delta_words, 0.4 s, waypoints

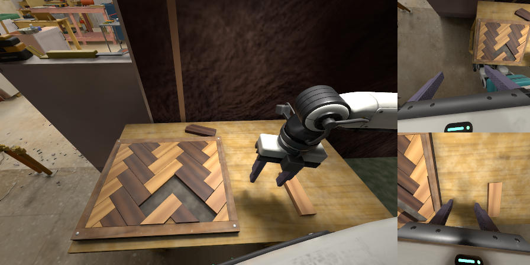R 202 406 198, -1 100 0, 99 1 -15, 67. L -436 40 110, 0 100 0, 97 0 24, 128. Base. Head -14 46. Camera 489, 0 72 70, 100 0 0

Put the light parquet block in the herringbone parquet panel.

R right 115 down 22 away 31 ccw 12 tipright 1 L right 0 tipaway 0
